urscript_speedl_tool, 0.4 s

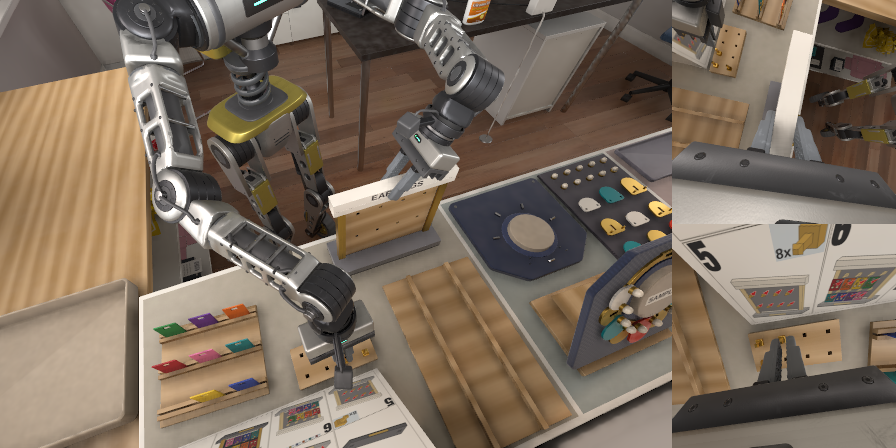R -5 599 111, 9 97 -21, -92 0 -39, 9. L 89 444 374, -47 86 -17, -34 0 94, 26. Base. Camera 1491, -2 83 55, 100 3 0

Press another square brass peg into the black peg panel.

speedl(in_tool([0.006, -0.013, 0.006, -0.02, -0.04, 0.10]), a=5) # right
rq_move(234) # right
speedl(in_tool([0.000, 0.000, 0.000, 0.00, 0.00, 0.00]), a=5) # left
rq_move(255) # left
set_base([0.000, 0.000, 0.000])
